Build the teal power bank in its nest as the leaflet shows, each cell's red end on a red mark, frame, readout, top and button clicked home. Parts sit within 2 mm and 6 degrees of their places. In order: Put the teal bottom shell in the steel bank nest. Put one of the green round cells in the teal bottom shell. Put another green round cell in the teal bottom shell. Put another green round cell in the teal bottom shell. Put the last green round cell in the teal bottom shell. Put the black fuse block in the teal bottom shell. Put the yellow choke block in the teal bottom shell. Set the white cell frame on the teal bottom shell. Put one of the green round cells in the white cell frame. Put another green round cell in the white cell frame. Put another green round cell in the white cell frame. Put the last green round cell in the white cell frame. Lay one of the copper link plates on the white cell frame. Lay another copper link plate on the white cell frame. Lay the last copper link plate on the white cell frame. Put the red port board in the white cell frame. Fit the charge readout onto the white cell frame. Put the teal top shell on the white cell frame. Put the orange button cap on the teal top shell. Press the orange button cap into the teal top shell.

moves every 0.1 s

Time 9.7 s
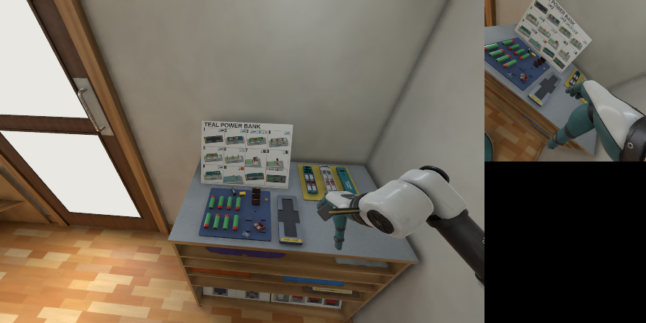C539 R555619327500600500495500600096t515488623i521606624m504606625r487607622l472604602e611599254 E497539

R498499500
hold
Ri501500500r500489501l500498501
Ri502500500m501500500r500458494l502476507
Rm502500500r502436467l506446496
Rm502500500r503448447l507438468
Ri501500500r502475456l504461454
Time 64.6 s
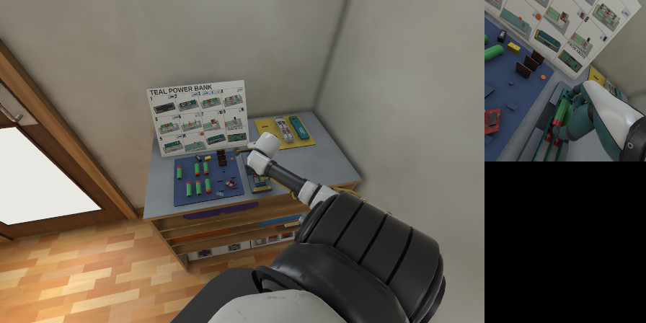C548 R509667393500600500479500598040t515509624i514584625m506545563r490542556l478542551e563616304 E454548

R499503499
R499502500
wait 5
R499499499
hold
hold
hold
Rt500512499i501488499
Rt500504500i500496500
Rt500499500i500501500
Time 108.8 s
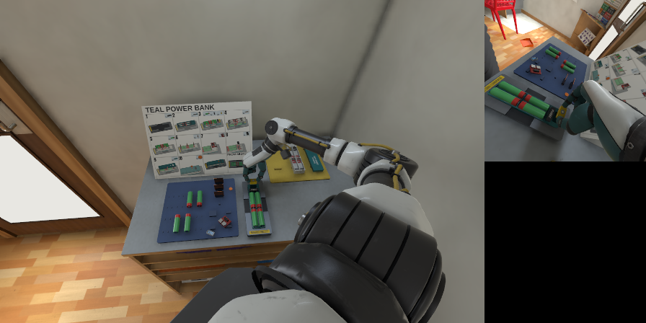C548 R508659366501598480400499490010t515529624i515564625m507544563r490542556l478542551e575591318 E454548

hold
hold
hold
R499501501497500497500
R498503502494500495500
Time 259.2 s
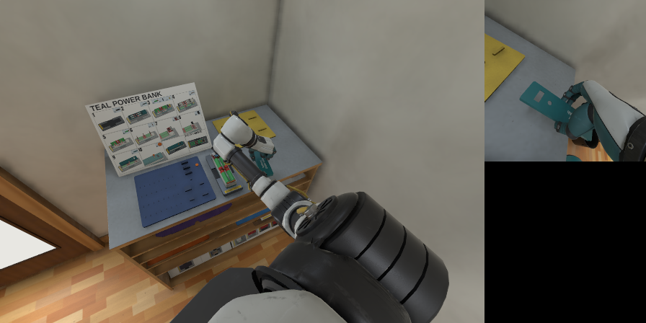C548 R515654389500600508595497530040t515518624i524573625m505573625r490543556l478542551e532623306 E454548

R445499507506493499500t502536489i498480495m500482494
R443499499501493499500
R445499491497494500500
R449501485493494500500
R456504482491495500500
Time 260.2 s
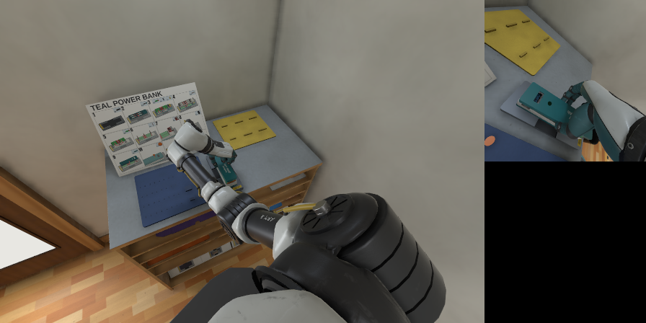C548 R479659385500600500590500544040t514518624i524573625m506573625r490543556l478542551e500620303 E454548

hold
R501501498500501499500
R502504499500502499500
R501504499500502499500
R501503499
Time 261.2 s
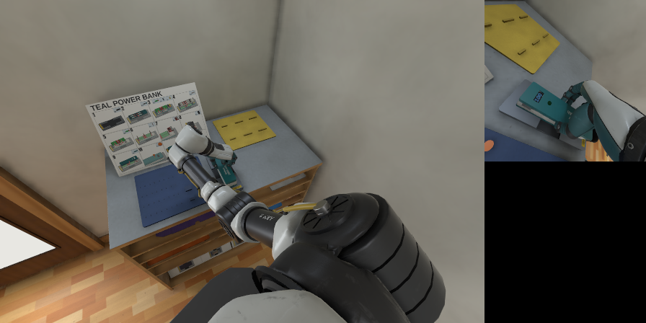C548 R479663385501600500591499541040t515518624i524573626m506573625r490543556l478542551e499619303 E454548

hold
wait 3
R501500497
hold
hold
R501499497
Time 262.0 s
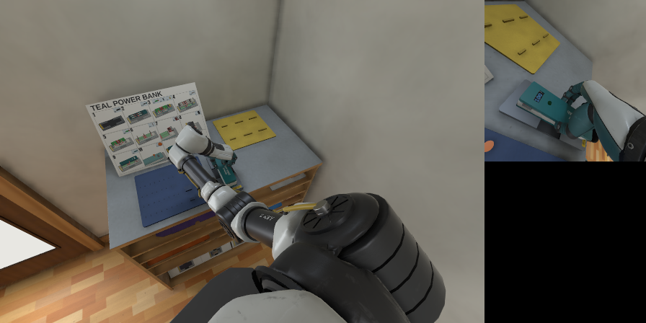C548 R479663385501600500591499542040t515518624i524573626m506573625r490543556l478542551e500619304 E454548

R501498497
R501496497499499499500
hold
hold
R500499497
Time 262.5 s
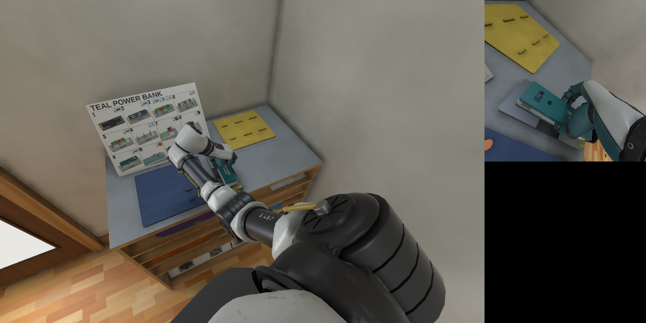C548 R479663385502600499591499542040t515518624i524573626m506573625r490543556l478542551e499619303 E454548

R500501498
R501502498
hold
hold
R501497498
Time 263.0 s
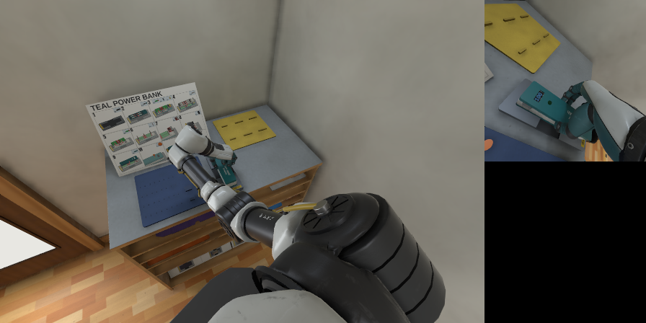C548 R479663385501600499591499542040t515518624i524573626m506573625r490543556l478542551e499619304 E454548

R501493498
R501490498
R501490498
R501493497
R500496498
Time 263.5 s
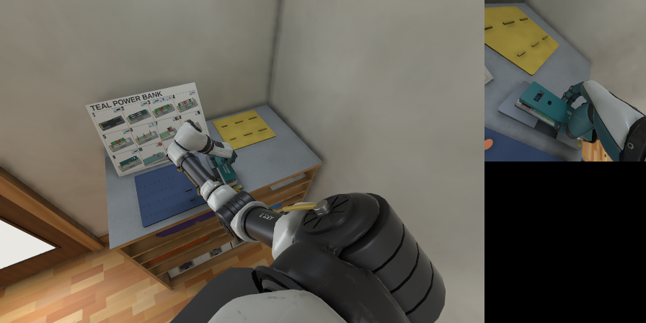C548 R479660385502600499591499542040t515518624i524573626m506573625r490543556l478542551e499619304 E454548

hold
hold
hold
R501500497500499500500
R501502497501498500500
R501503497
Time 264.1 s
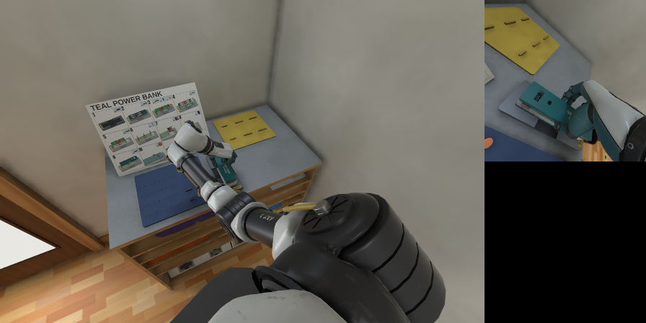C548 R479661385502600499590499544040t515518624i524573626m506573625r490543556l478542551e500619303 E454548

R501503497
R501503497500500501500
R501503497
R501502498
R501503499
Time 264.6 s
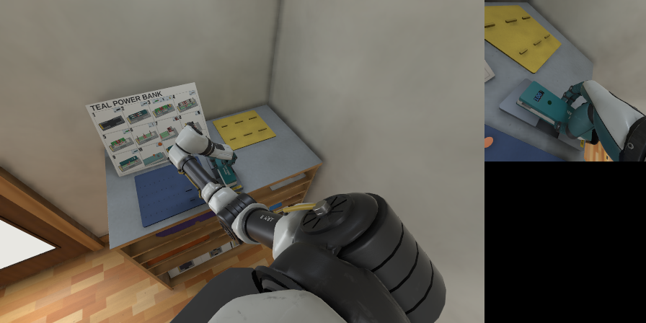C548 R479663385501600499590500544040t516518624i524573626m506573625r490543556l478542551e500620303 E454548

hold
hold
hold
R501502498
R501504498
R501506497
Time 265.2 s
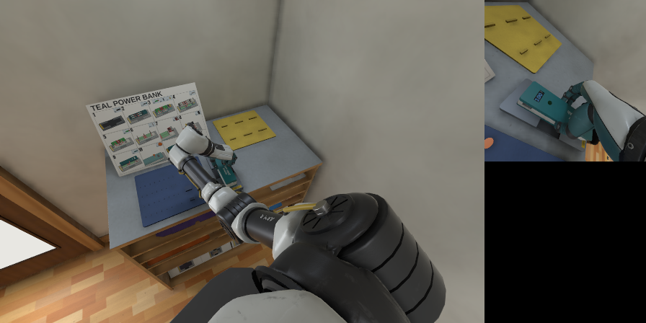C548 R479663385501600500590500544040t515518624i524573626m506573625r490543556l478542551e500619303 E454548

R501508497
R501510497t502536488i497480494m500482493
R501511497
Rt503536488i498481495m499483494
R501509496
R501505496
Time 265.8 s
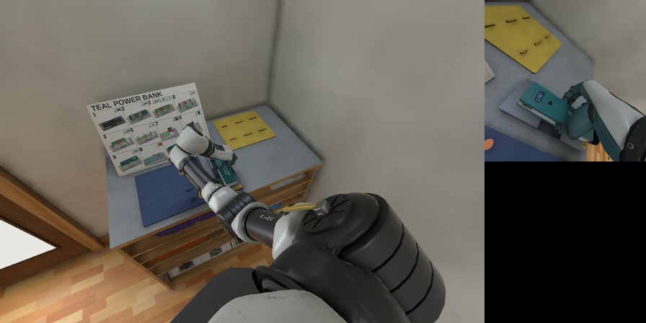C548 R479664386500600500590499544040t514517624i523572625m506572624r490543556l478542551e500619304 E454548

R501501496
R501498496
R500496496
R500496496
hold
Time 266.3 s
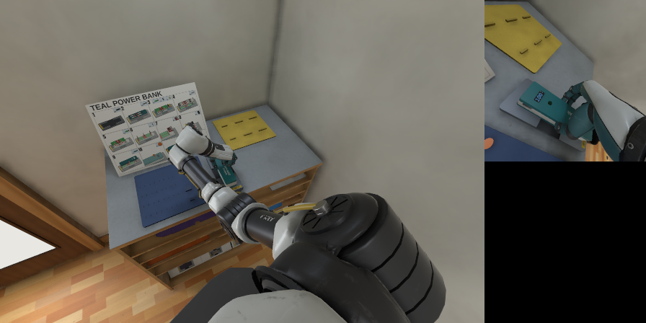C548 R479663385501600499590500544040t515518624i523572625m505572625r490543556l478542551e500619303 E454548

R501498497
R501500497
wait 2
Rt502528493i499486497m500487496
Rt501510499i500495499m500495499
Rt500499500i500501500m500501500
Rt500497500i500503500m500503500
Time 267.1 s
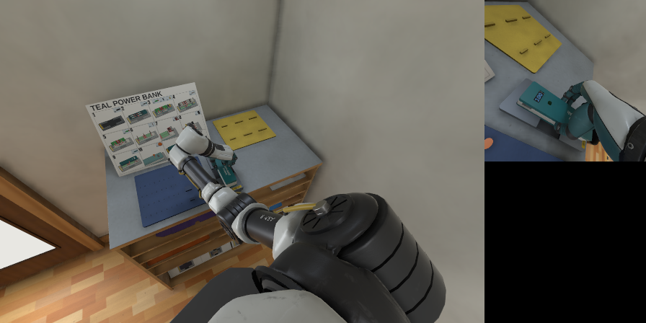C548 R479664385501600499590500544041t515517624i523573625m506573625r490543556l478542551e500619303 E454548

Rt500496500i499505500m500505500
Rt500490500i500512500m500512500r500498504l500498504
Rt500493500i500510500m500510500r500499504l500499503
Rt500496500i501506500m500506500r500498507l501498506
Rt500501500l501500503
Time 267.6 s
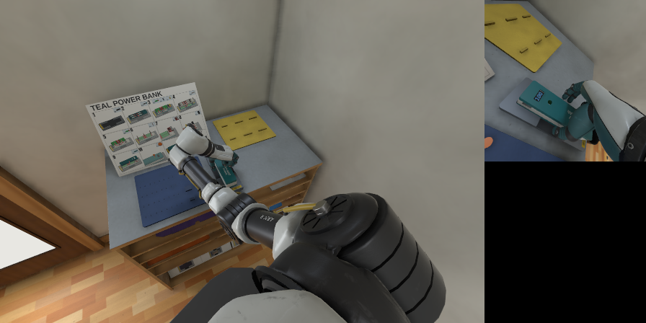C548 R479664385501600499590500544062t515508624i523585625m506585625r490541560l478540554e500619303 E454548

Ri500499500r500500504l500500503
R500497498i500499500r500500502l500500502
R500487498500499500500r500500502
R498477499500497500500r500500502
R491476501501492500500r500500502l501500501
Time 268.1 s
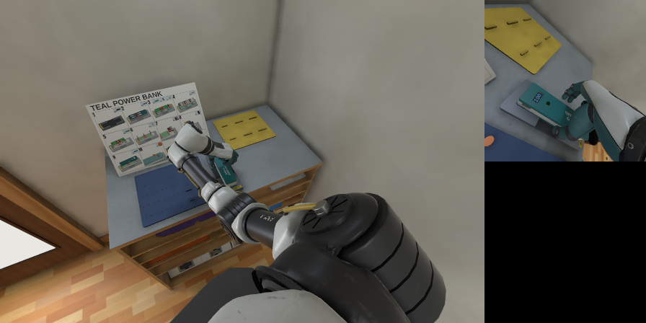C548 R479660385501600499589500545061t515509624i524584625m506585625r490541565l478540558e500619303 E454548

R483482503500485500500
R475490506500478500500
R470494508501473500500l500499501
R466498509501469500500
R464501509501467500500
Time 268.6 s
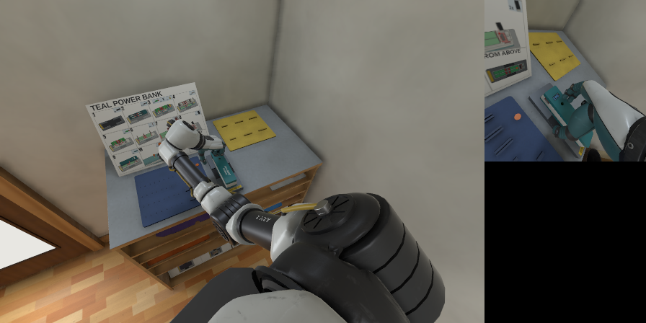C548 R468655388501600500570500571061t515509624i524584625m506585625r490541566l479539559e496618302 E454548

R464505509500467501500
R467511508500470501500
R473519507501475501500
R480525504501481501500
R488527501500488501500
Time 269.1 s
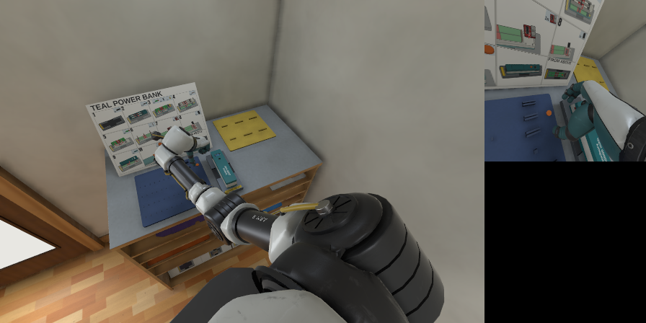C548 R451662394501600500524500597061t515509624i524584625m506585625r490541566l479539560e493617301 E454548

R495523499
R500514498501498501500
hold
R502499497
hold
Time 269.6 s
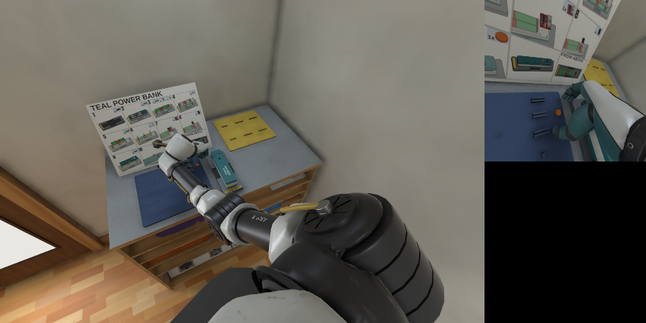C548 R449669394500600500519500598061t515509624i524584625m506585625r490541566l479539560e493617301 E454548

R501499497
Rt500499500i500501500m500499500
Rt500495501i498507501m500489498
Rt500487501i495514501m499467479
Rt500482499i494517499m500462461
Rt500484498i493514497m501473455
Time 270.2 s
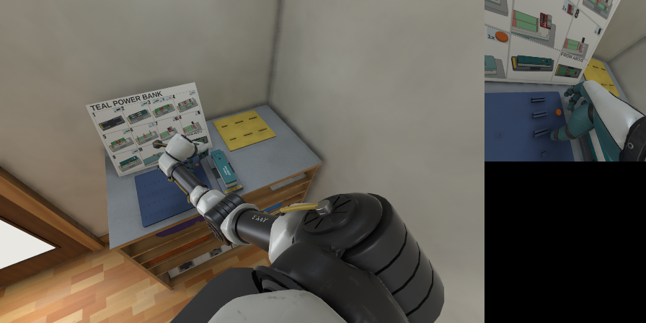C548 R449669394500600500519500598063t515500625i520596627m505561614r490541566l479539560e493617301 E454548

hold
hold
Rm500499496
hold
R501501498t500515501i500488501
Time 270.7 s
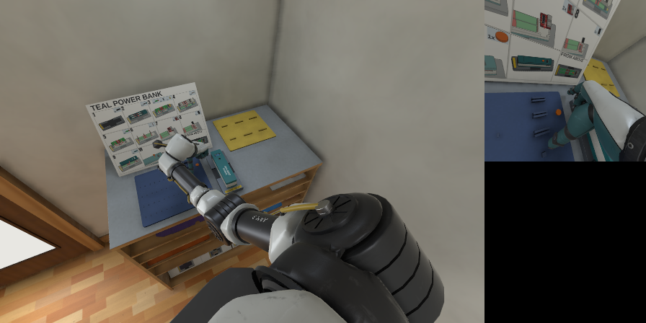C548 R449669394500600500519500598071t515488623i515605624m506543575r490541566l479539560e493617301 E454548

R501506498500500499500t500516500
R502508498t500514498i500487500
Rt500509493i500488489
Rt501512486i501486483
Rt501511485i501489484
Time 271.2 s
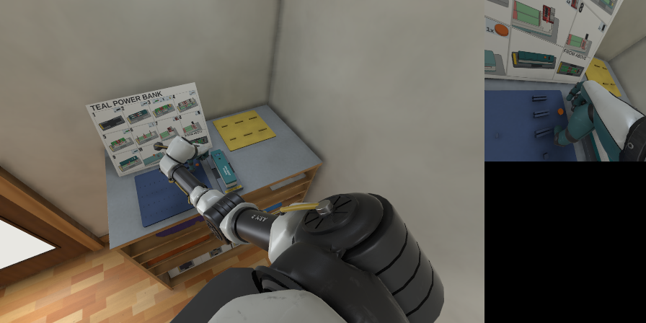C548 R449672394501600500519500598035t515512614i516580612m506543575r490541566l479539560e493616301 E454548

Rt502512489i502490492
Rt501512495i501490498
Ri501489500
Rt500502499i500498499m500500499
R501500498t501506497i501495497m500500497r500500498l500501498
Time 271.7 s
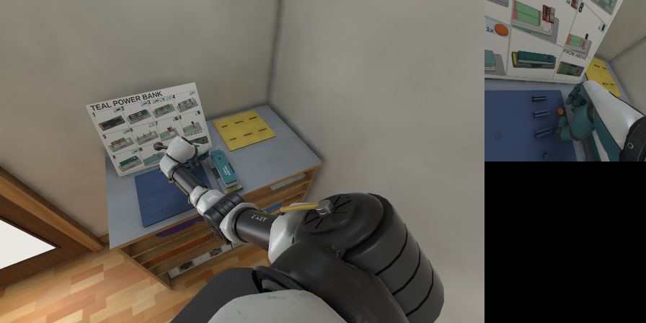C548 R449672394501600500519500598017t516524606i517568607m506543574r490541566l479539560e493616301 E454548

R501504498t500502500i500498500m500501500r500499500l500501500
R502507498t500502500m500500501
R502508498t500500501i499501501r500500501l501500501
R502507498500501500500t501506498i501493497m500500499r500501499l501500499
R502506498t501501500i500499500m500501500r500501500l500499500
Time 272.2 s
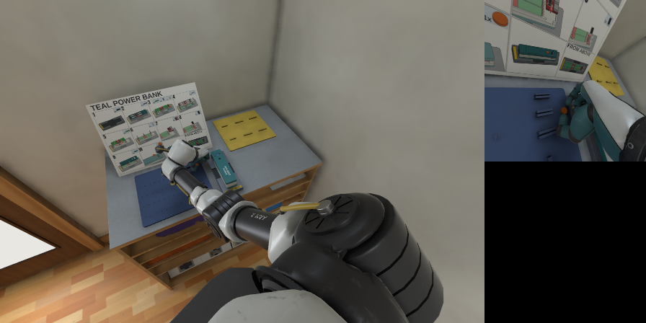C548 R449676395501600500520500598009t517530605i518563606m506543574r490540566l479540559e492616302 E454548

R502503497t501503499i501496499m500500499r500500499l500500499
Rt500498502i499503502m500500501r500500501l500500501
Rt500498501
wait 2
Rt500503500i500497500
R502499497t500504500i500495500
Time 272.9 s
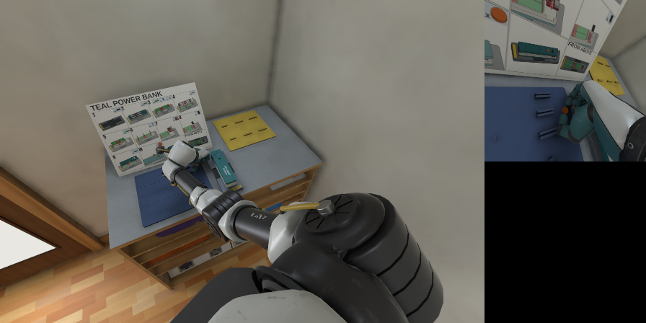C548 R450677395501600500520500598009t517530606i518564608m506543574r490541566l479539560e492615303 E454548

hold
Rt500503500i500495500
Ri500495500
Rt500502500
Rt500498500i500499500
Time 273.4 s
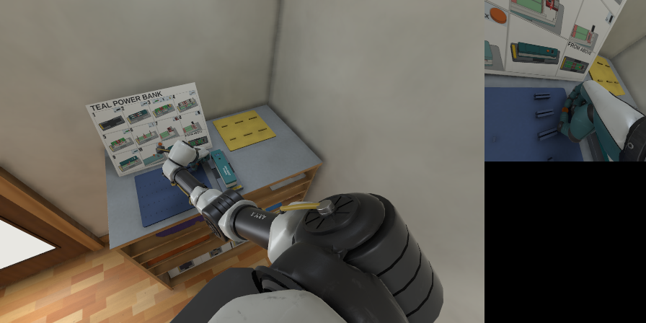C548 R450677395501600500520500598003t517534606i518559608m506543574r490541566l479539560e492615303 E454548

Rt500500499i500498499m500500499r500500498l500500499
Rt501502498i501497498m500500497r500500497l501500497
Rt501504498i501496498
R501498496m500500497r500500497
R501490496m500500497r500500497l500500498
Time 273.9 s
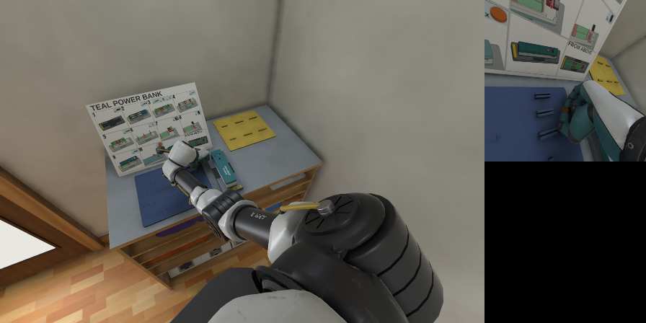C548 R450677395501600500520500598002t518534605i519558607m506544571r490540563l479539557e492615303 E454548

R502478497t500502500m500500497l500500498
R509465498500498501500t500501500i500498500m500500497r500500497l500500498
R517458499m500500497r500501498l500501498
R530465498500496500500t500503499i500498500
R541475498500494499500i500497499r500501499
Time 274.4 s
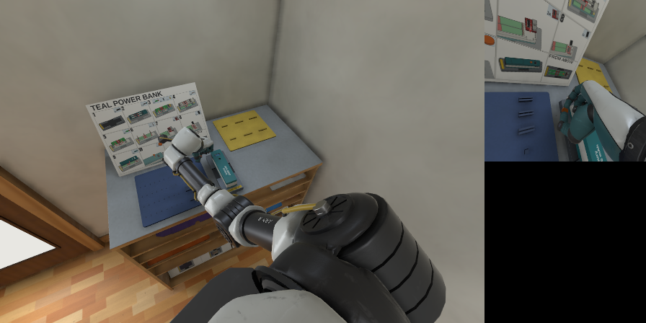C548 R458662395500600500516500599002t518534606i519557607m506544566r490541560l478540554e498620301 E454548

R548488497500493499500t500504498m500501499
R546494497500494500500t500505498r500501498l500501499
R536502497500495500500m500501499
R523507498500497500500m500500499
R512508498l500500499
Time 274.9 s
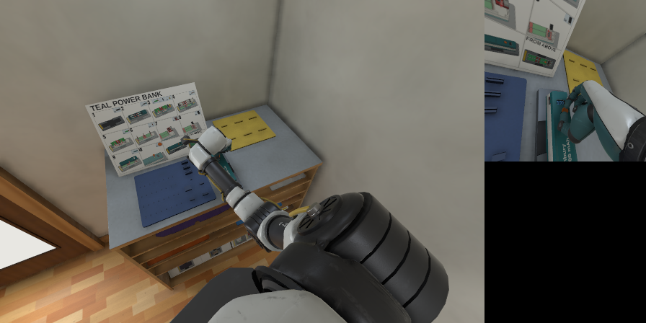C548 R474662394500600500508500600002t517534607i519557607m506544565r490542558l478541553e517626300 E454548

hold
hold
hold
R501499498499500506500
R502499498498500513500
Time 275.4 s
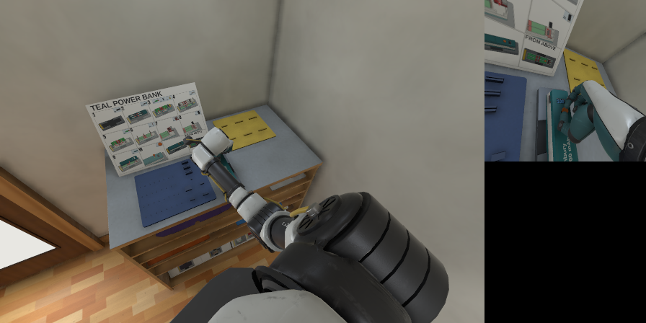C548 R475663394495600499507502600001t517534607i519557607m506544565r490542558l478541552e519626300 E454548

R503500498497500518500
R503500498496501520500
R502500498496501519500
R501500498497501517500
R501501497498500511500
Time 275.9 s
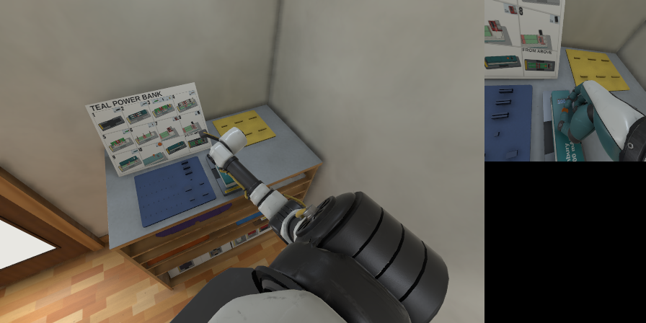C548 R474663394468594494507509599001t517534607i519557607m506544565r490542558l478541552e533626302 E454548

R501502498
R501502498
hold
R501500498
hold
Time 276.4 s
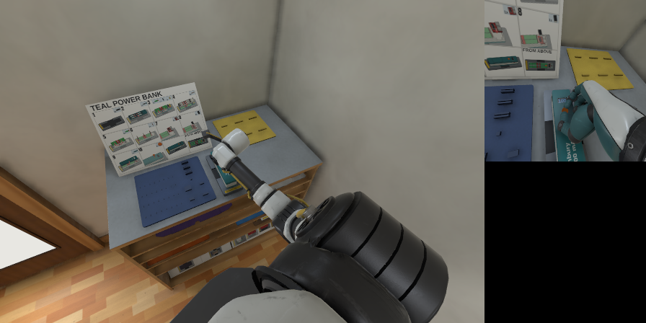C548 R474664394464593493506510599001t517534607i519557607m506544565r490542558l478541552e535626302 E454548

hold
Rt500503498i500499500
Rt499500500i500499500
Rt500498500i500502500
Rt500495500i499504500
